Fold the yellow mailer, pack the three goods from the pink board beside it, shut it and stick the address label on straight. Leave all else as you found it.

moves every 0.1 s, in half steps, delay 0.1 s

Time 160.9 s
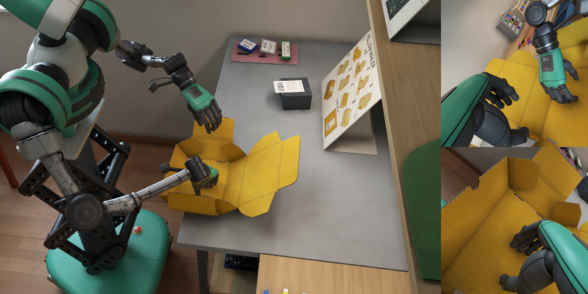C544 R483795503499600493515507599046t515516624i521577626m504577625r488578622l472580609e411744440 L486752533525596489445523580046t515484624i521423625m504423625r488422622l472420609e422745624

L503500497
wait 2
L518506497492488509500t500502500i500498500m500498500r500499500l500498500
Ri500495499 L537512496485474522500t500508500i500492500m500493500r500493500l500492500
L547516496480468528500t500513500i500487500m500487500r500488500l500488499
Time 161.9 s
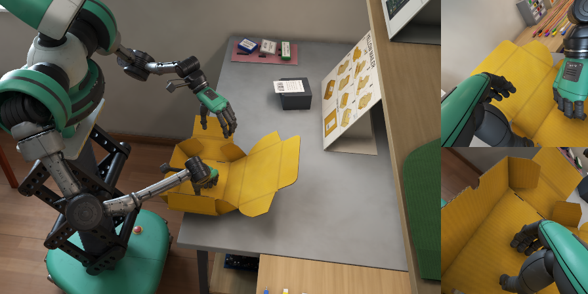C544 R483796503499600493515507599047t515516624i521578625m504577625r488578622l472580609e411744440 L496755532506597477421519559088t515504624i521402625m504402625r488401622l472402605e424749616

Ri500494501 L516514500483470525500t500515494i500484493m500486495r500486494l500488492
L507512501482470526500t500518491i500486491m500483489r500486492l500486489
L502510501479468529500t500518488i500483488m500485490r500481487l498484486
L499508502476464530500t498513490i500488491m500490492r500485489
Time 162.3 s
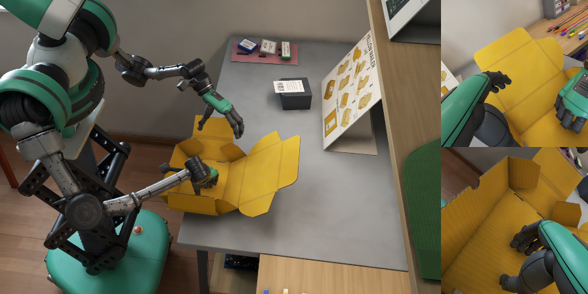C544 R483795503499600493515507599047t515516624i521577626m504577625r488578622l472580609e411744440 L498758531495593464408510538096t515525617i521383617m504381617r487383615l472387596e423752611

L500506500475462531500t500508492i500490492m500491493r500490492
L503506500477462532500l499496495
L504508501477462532500t501502497l499497496
L506512502479464529500
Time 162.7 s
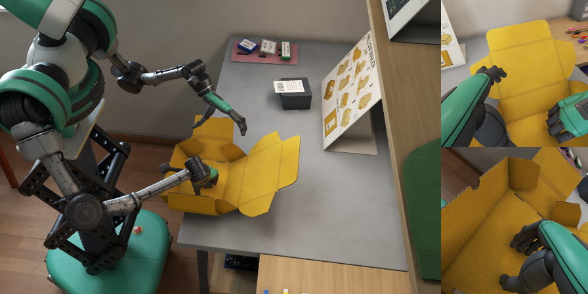C544 R483795503499600493515507599047t515516624i521577626m504577626r488578622l472580609e411744440 L497758531486584447401492513096t515536607i521370607m504370608r487370605l470377586e419755606

L506518502483470525500
L506526502488478518500
L506538499492486514500
L510556498
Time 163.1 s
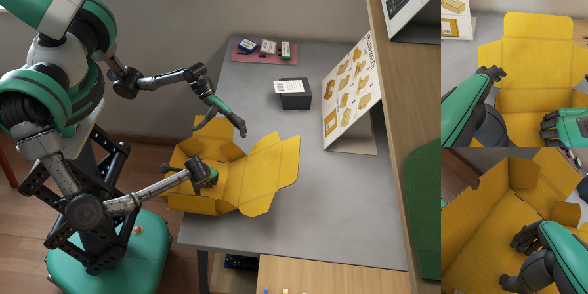C544 R483795503499600493515507599047t515516624i521577626m504577626r488578622l472580609e411744440 L498762532485574435403476495096t515536606i521370607m504369608r487369605l470377586e415758601

L515568497499498502500
L512552497
hold
L503502497
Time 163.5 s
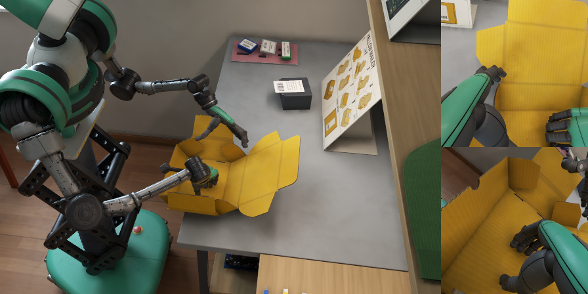C544 R483795503499600493515507599047t515516624i521577626m504577626r488578622l472580609e411744440 L500772531485573433403475494096t515536606i521370607m504369608r487369605l470377586e412759600

Ri500494499
hold
L498508499
Rm501501500 L493518497
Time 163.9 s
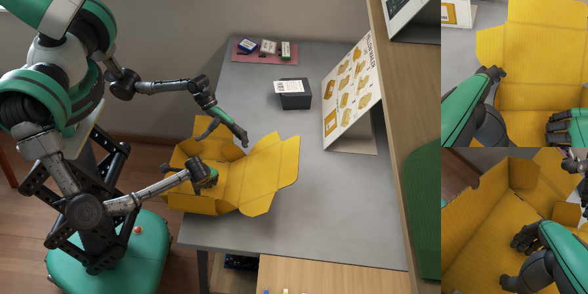C544 R483795503499600493515507599046t515516624i521577625m504577625r488578622l472580609e411744440 L500772531485573434403475494096t515536606i521370607m504369608r487369605l470377586e412759600

Ri500494500 L485522496
L477516497
Rm500501500 L467506499
L456500501
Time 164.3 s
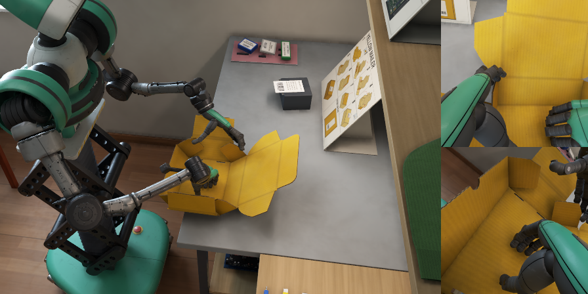C544 R483795503499600493515507599047t515516624i521577625m505577625r488578622l472580609e411744440 L496776531485573434403475494096t515536606i521370607m505368607r487369605l470377586e408760601

L448498501m498502501
L443502501m498503502
L444508499m497503502
Ri500494501m499500501 L447516496m497503502
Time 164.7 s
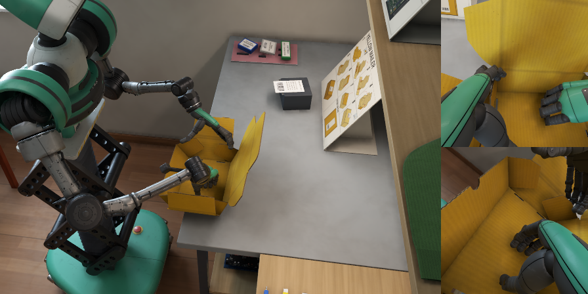C544 R483795503499600493515507599047t515516624i521577625m505578625r488578622l472580609e411744440 L486775531486573434403476494096t515536606i521370607m506369607r487369604l470377586e400760603

L453522495500502497500
L460528499500508484500m497502501
L466532501500512477500m497501501
L468536502504512475500r502503502
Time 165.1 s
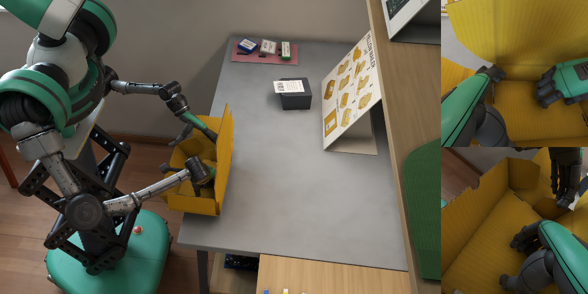C544 R483795503499600493515507599047t515516624i521577626m504578626r488578622l472580609e411744440 L477779531489574434401483497096t515536606i521370607m505371609r486367603l470377586e389759607

L473538499506510474500
L481538498503508471500m496501500r502505503
Rm500500499 L490532500499504479500r503507505
Ri500495499 L496520499498502490500r503507505
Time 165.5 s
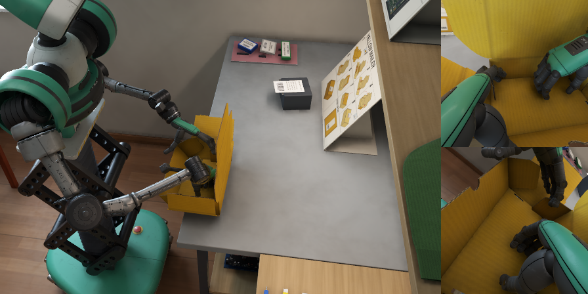C544 R483795503499600493515507599046t515516624i521577626m504577626r488578622l472580609e411744440 L473785532501577436400504502096t515536606i521370607m505370609r486365602l470377585e379756612

Lr504508505
Lm495501500r504508506
Lr504509506
Lt503498504m494500500
Ri501495500 Lt505494508
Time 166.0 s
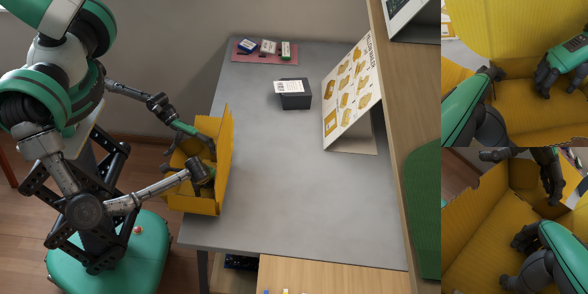C544 R483795503499600493515507599046t515516624i521577625m504577625r488578622l472580609e411744440 L473786532504576436400507503096t515536606i521370607m505370608r486366602l470376585e377755613

Lt505495507
Rm500500501 Lt509496504
Ri500494501 Lt508500501
Lt500497502
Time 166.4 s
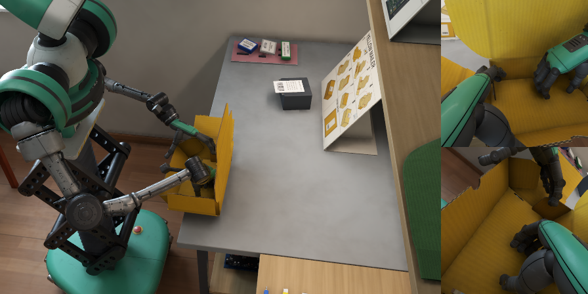C544 R483795503499600493515507599046t515516624i521577625m504577625r488578622l472580609e411744440 L473786532504576436400508503096t524531614i521370607m505370608r486366602l470376585e377755613

Lt490497502
Lt488497502
Lt487497501
Rm501501500 Lt489498500r505509506
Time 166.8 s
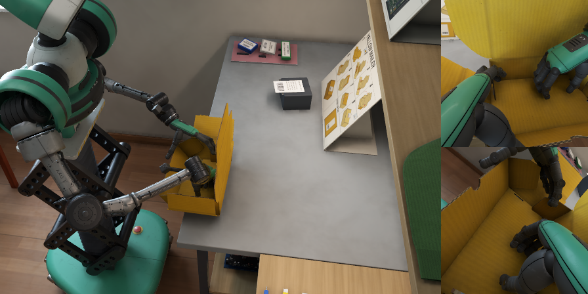C544 R483795503499600493515507599046t515516624i521577626m504577626r488578622l472580609e411744440 L473786532504576435400507502096t517528616i521370607m505370608r486366602l470376585e377755613

Lt493500499
Lt495498500
Lt498498501m494501500r504509506
Lt500497501
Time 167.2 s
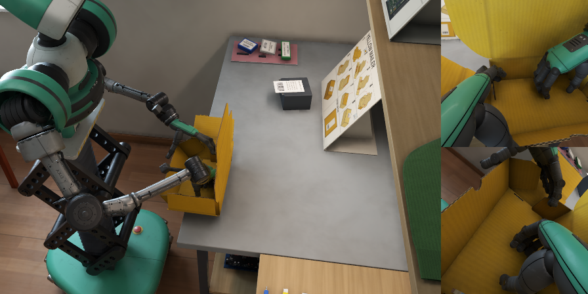C544 R483795503499600493515507599047t515516624i521577626m505578626r488578622l472580609e411744440 L473786532504576436400507502096t510528615i521370607m505370608r486366602l470376585e377755613

Rm499500500
Ri501495499 Lt510491505
Lt507487507
Lt504489506
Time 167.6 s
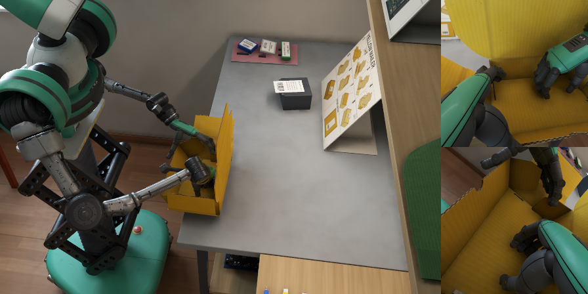C544 R483795503499600493515507599047t515516624i521577625m504578625r488578622l472580609e411744440 L473786532504576436400507503096t517524618i521370607m505370608r485367603l470376585e377755613

Lt498497502m494500500
Ri500495500 Lt490500499m494499499r505507505
Lt481498498r505506504
Lt479494498m494498499
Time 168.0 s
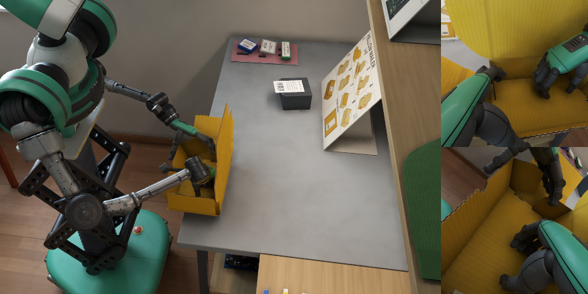C544 R483795503500600493515507599047t515516624i521577625m504577625r488578622l472580609e411744440 L473786532504576436400508503096t513518620i521370607m505370608r485367603l470376585e377755613

hold
Ri501495501
hold
hold
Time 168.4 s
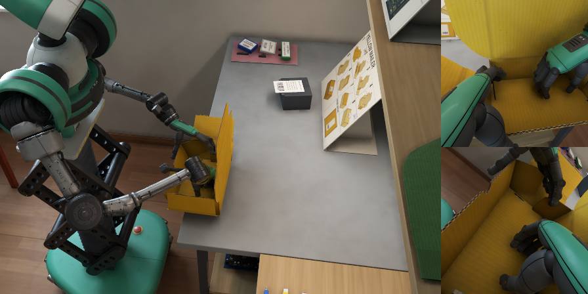C544 R483795503500600493515507599047t515516624i521577625m504578625r488578622l472580609e411744440 L473786532504576436400507502096t495513619i521370607m505369608r485366602l470376585e377755613

hold
Ri500495500 Lt508498503
Lt509493505
Lt509494504
Lt507498502
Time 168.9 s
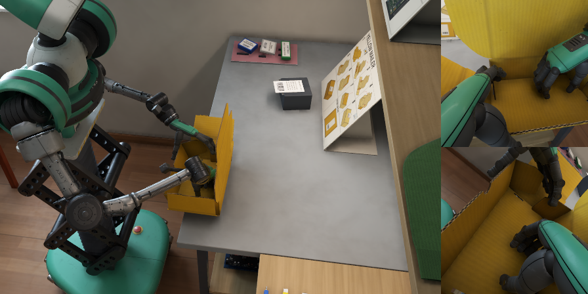C544 R483795502499600493515507599047t515516624i521577626m504578625r488578622l472580609e411744440 L473786532504576436400508502096t502509622i521370607m505369608r485366602l470376585e377755613

Rm501500500 Lt504502500
Lt500501500m494498499r505506504
Lt507496502
Lt503494502
